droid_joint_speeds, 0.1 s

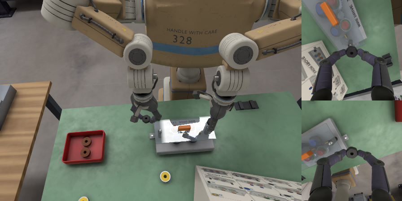R joints 127 22 -125 116 -58 21 -68, 355 -201 105, 0 0 -100, -37 -93 0, 25, tips 0 -21 145, 0 21 146. L joints 115 -6 -106 84 -74 26 159, 374 34 117, -1 1 -100, -94 35 1, 25, tips 0 21 146, 0 -21 147. Torso joints 483. Base. Camera 702 -147 731, -56 -5 -82, -3 100 -5

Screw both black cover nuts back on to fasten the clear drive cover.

[0.11, -0.25, -0.14, -0.27, 0.20, 0.22, -1.81, 0.92, 0.000, 0.000, 0.000, 0.000, 0.000, 0.000, -0.03, -0.01, -0.02, -0.01, 0.02, -0.02, 0.00, 0.92, 0.000, 0.000, 0.000, 0.000, 0.000, 0.000, 0.011, 0.000, 0.000, 0.00]
